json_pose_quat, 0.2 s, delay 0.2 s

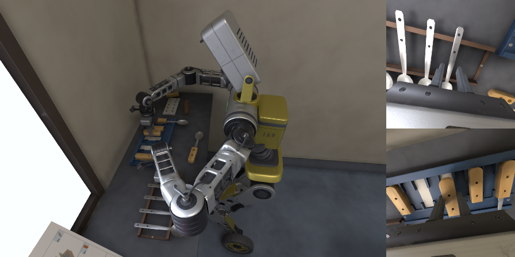R 504 -2 68, -1 -1 -100, 15 -99 1, 29. L 320 279 49, 0 0 -100, 12 -99 0, 28. Base. Camera 68 722 792, 20 -72 -66, -97 -24 -3
{"right": {"position": [0.504, -0.002, 0.068], "rotation": [0.004, 0.997, 0.074, -0.005], "gripper": 0.029}, "left": {"position": [0.320, 0.279, 0.049], "rotation": [0.000, 0.998, 0.058, 0.001], "gripper": 0.028}, "base": [0.000, 0.000, 0.000]}

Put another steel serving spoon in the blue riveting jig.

{"right": {"position": [0.505, 0.002, 0.062], "rotation": [-0.001, 0.998, 0.061, -0.001], "gripper": 0.019}, "left": {"position": [0.320, 0.278, 0.049]}}
